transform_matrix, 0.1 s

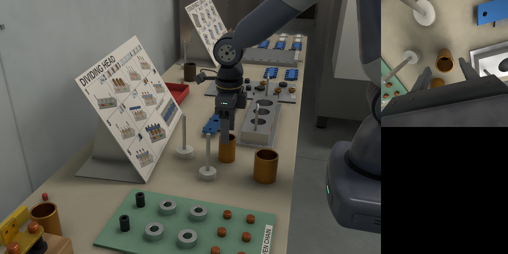R 438 3 85, -2 0 -100, 0 -100 0, 68. Base. Camera 284 873 551, 25 -85 -46, -96 -28 -1
matrix: 1.000 -0.001 -0.015 0.438 -0.001 -1.000 0.000 0.003 -0.015 0.001 -1.000 0.085; gripper: 0.068
base: 0.000 0.000 0.000

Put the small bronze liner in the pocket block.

matrix: 1.000 -0.001 -0.014 0.438 -0.001 -1.000 -0.002 0.002 -0.014 0.002 -1.000 0.066
